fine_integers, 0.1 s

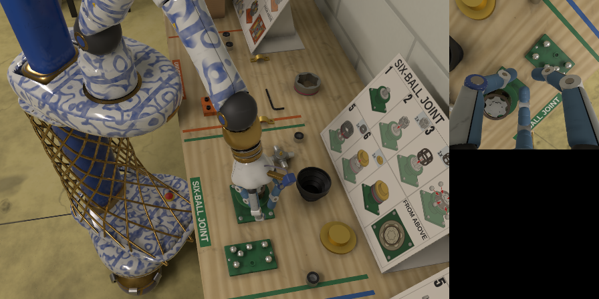R 588 -143 105, 32 -9 -94, -60 -79 -13, 25, tips 0 -20 147, 18 10 147, -17 10 147. Base. Camera 751 -594 867, -32 56 -77, 87 49 0
58835,-14283,10453,-29017,10148,-5167,2515,0,-2046,14694,1813,1042,14668,-1749,1041,14654,0,0,0

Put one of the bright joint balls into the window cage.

59767,-15412,9857,-28188,12229,-4402,2504,0,-2057,14702,1805,1037,14676,-1786,1076,14671,19,-2,0
